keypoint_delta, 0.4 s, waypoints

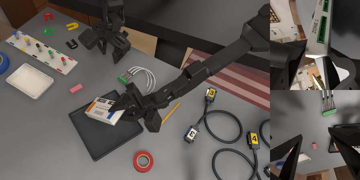R -69 588 499, -11 99 -12, 71 -1 -70, 59. L -43 612 289, -89 41 -20, 45 85 -26, 30. Camera 689, 3 85 53, 100 -4 0

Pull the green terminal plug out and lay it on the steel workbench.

R456477521504499497497499503 L498502499495490503504506497
